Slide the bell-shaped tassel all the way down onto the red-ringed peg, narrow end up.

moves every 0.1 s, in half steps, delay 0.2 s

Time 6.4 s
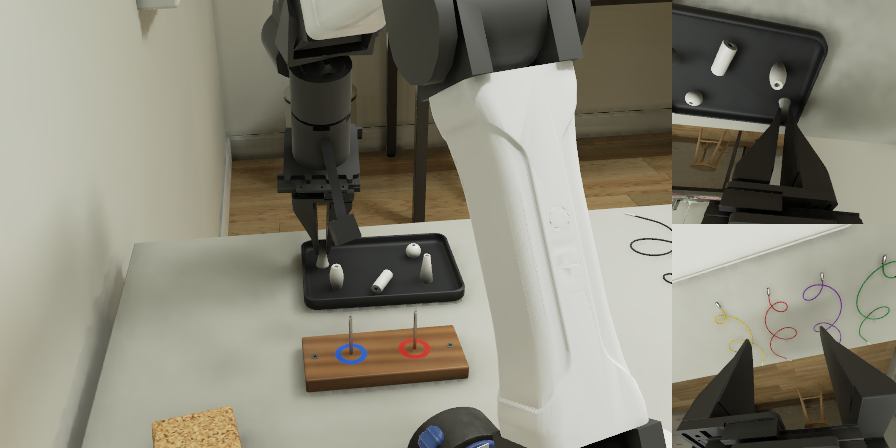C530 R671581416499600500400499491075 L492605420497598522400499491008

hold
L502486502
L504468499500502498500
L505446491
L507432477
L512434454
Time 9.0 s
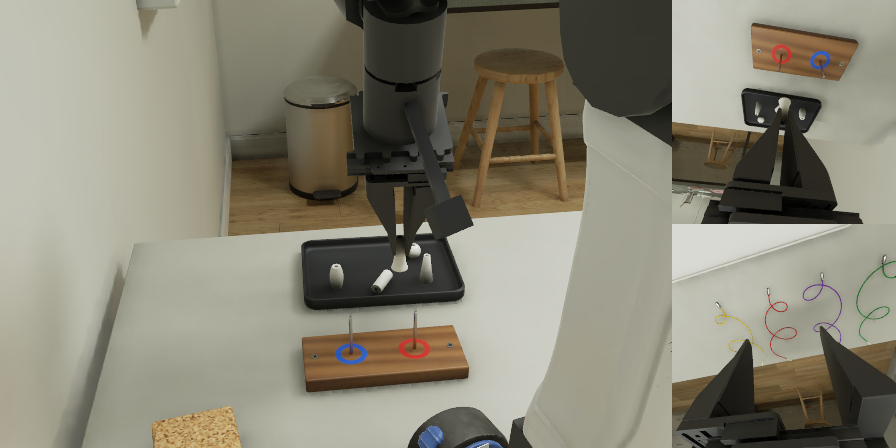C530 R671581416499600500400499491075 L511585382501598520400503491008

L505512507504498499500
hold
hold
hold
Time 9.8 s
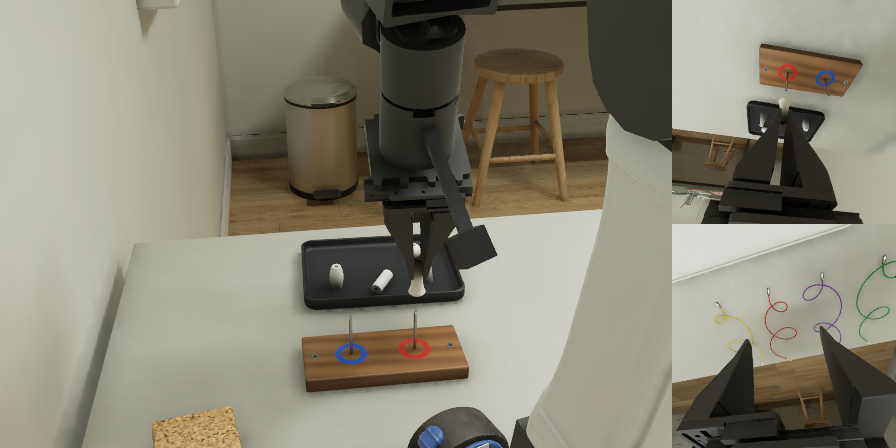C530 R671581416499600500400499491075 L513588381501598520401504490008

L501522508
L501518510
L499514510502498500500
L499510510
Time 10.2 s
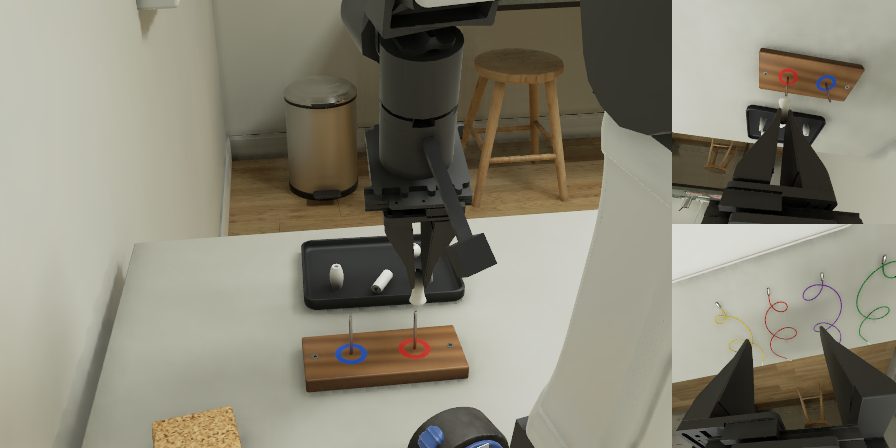C530 R671581416499600500400499491075 L513591380502598518401504490008

hold
hold
hold
hold
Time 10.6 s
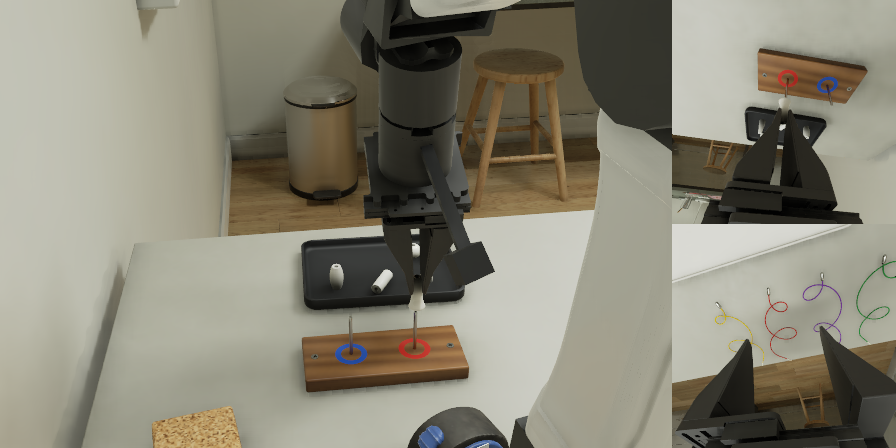C530 R671581416499600500400499491075 L513592381502598518401504490008

hold
L501502504
L498502502
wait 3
L499502504
L499502504502498498500
hold
hold
L501500504502498500500
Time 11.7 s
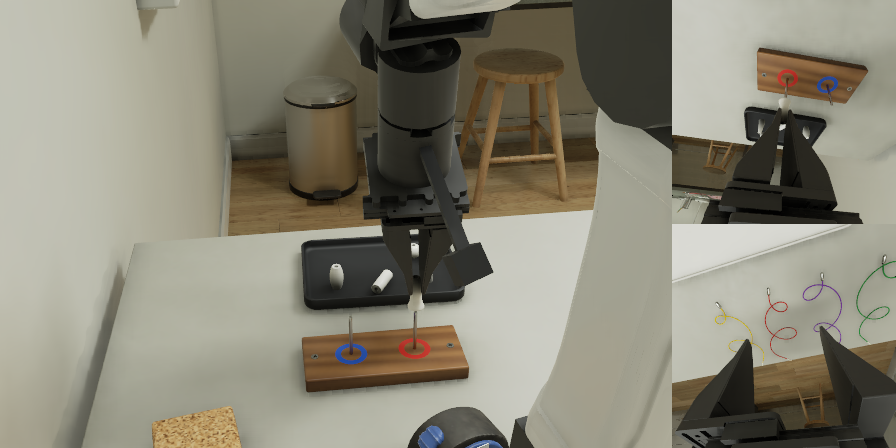C530 R671581416499600500400499491075 L512592381502598519401504489008

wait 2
L500508502498498498500
L502512500494498499500
L502518498492498497500
L502516498
L500512500496498499500
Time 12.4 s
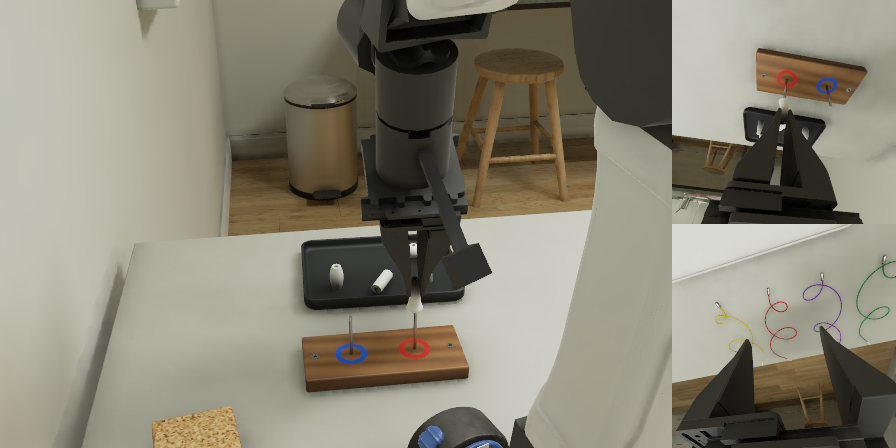C530 R671581416499600500400499491075 L512593381503599516401504489008

hold
hold
hold
L502504502504498499500
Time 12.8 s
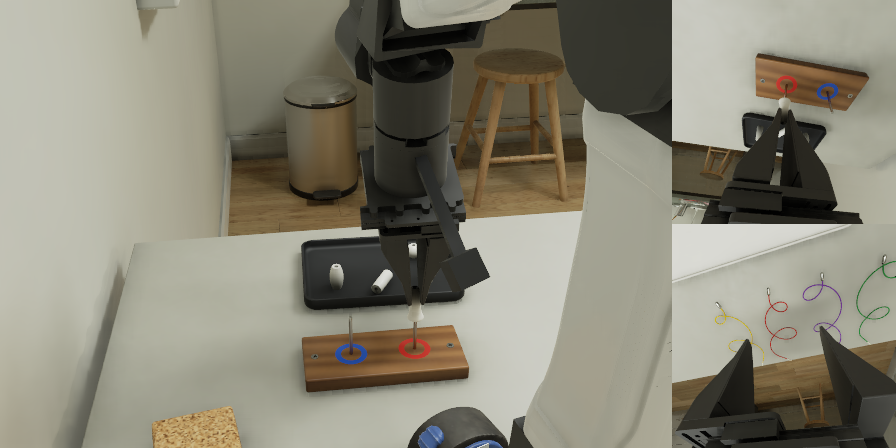C530 R671581416499600500400499491075 L512594381503599515401505489008

L504508501508498499500
L504516501510498499500
L504524501
L504532501
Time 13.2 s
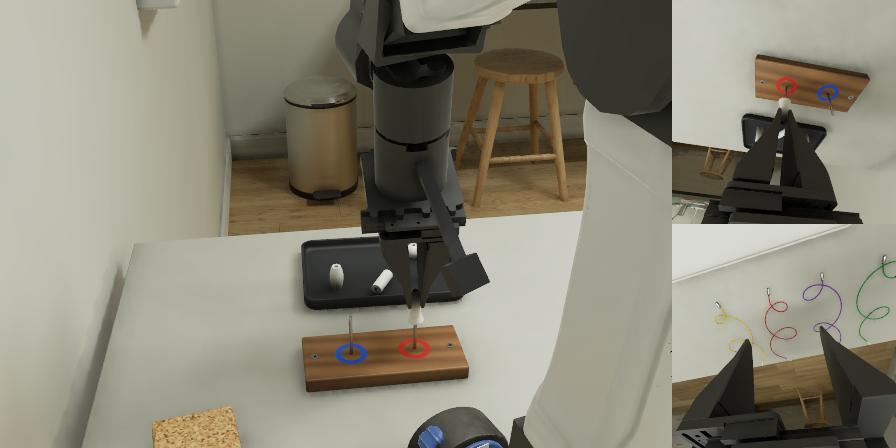C530 R671581416499600500400499491075 L512596381503598517401505489008

L504536501
L504532501
L505528503
L505522503
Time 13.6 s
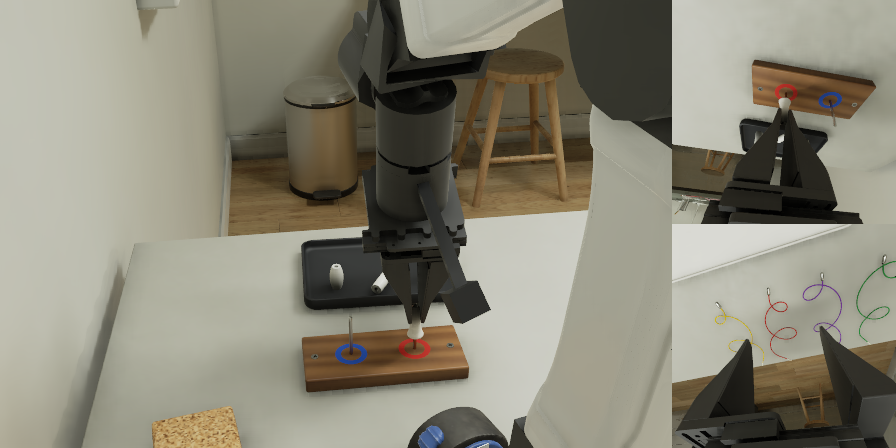C530 R671581416499600500400499491075 L512600380503598519401505488008

L505518503
hold
hold
hold
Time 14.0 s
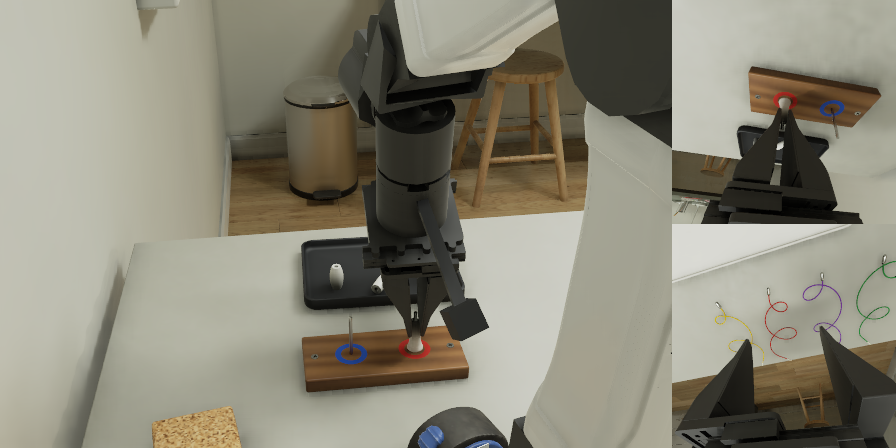C530 R671581416499600500400499491075 L512603381503598518401505489008

L505504503502498498524
hold
hold
L503502504
L503492504
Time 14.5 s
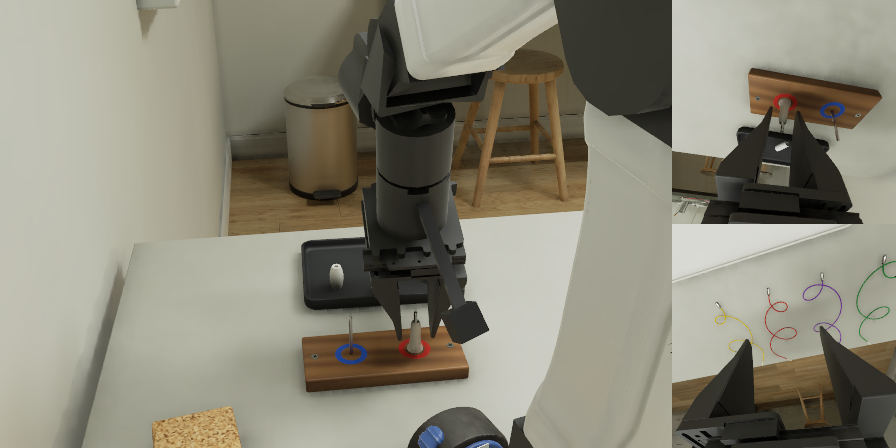C530 R671581416499600500400499491075 L513603380503598518401505489032

L504472499
L504444499
L506416497
L507408493
L510414484
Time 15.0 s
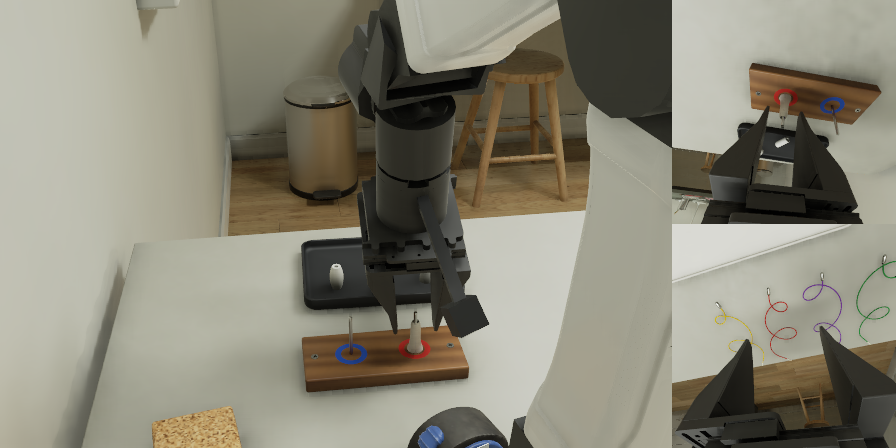C530 R671581416499600500400499491075 L512597382502598522401504488032

L513436476
L513460474
hold
hold
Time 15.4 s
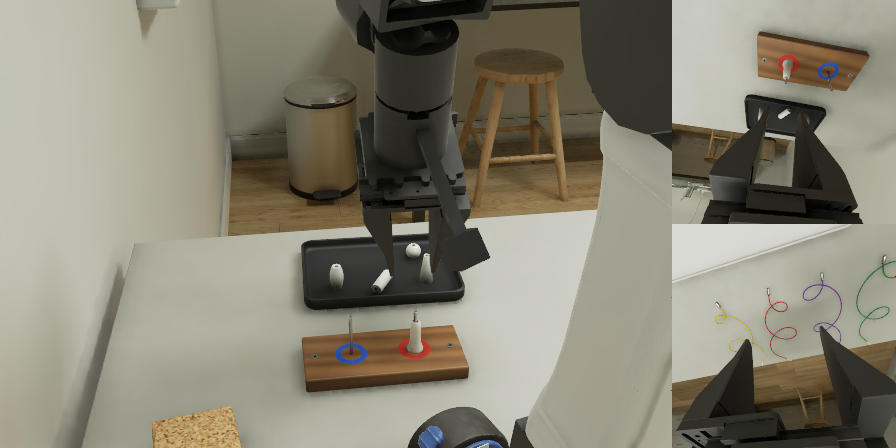C530 R671581416499600500400499491075 L512586383501597523401504489032

hold
hold
hold
hold
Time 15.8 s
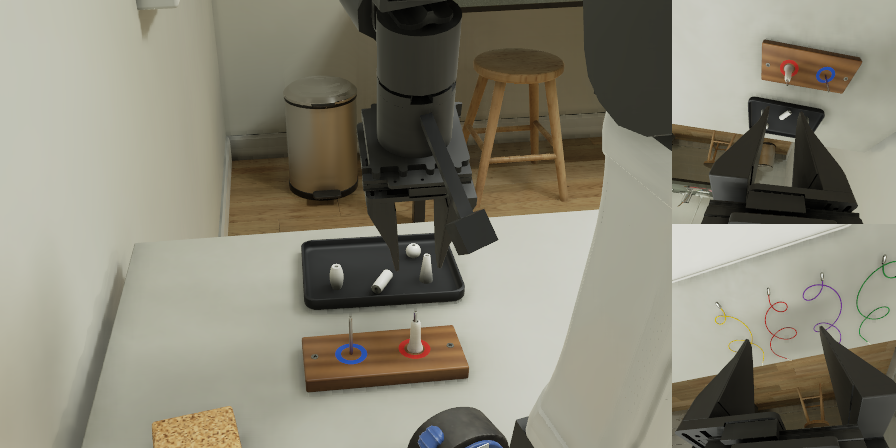C530 R671581416499600500400499491075 L513585381503598519401505488032

hold
hold
hold
hold
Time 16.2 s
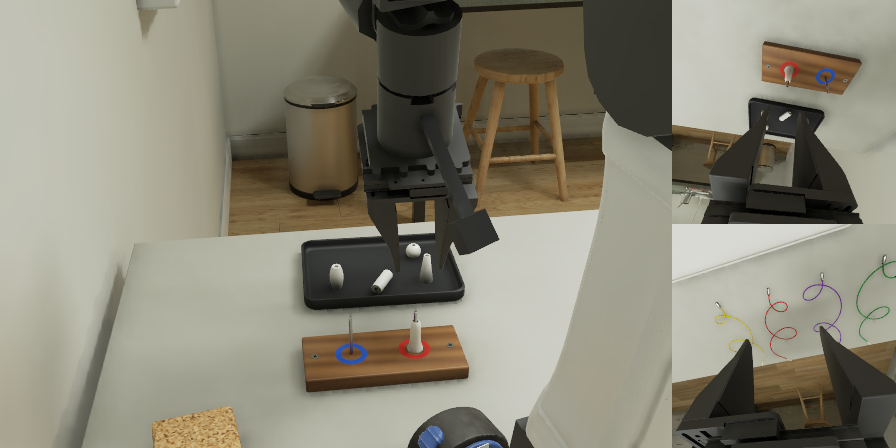C530 R671581416499600500400499491075 L513585381503598519401505488032

hold
hold
hold
hold
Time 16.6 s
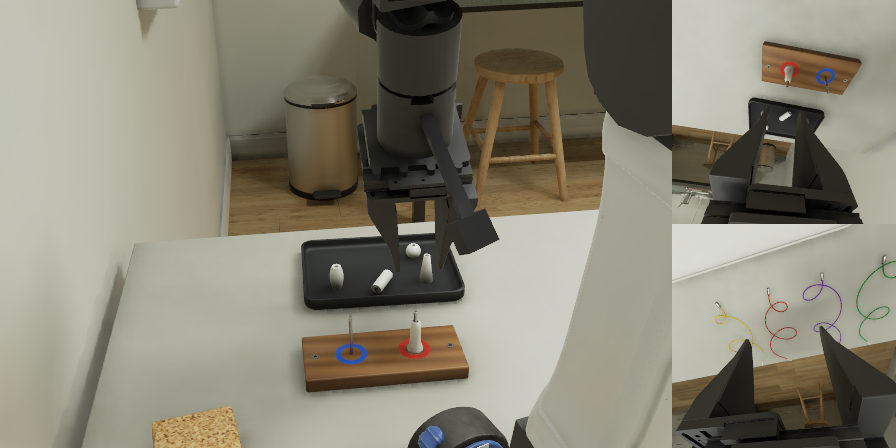C530 R671581416499600500400499491075 L513585381503598519401505488032

done
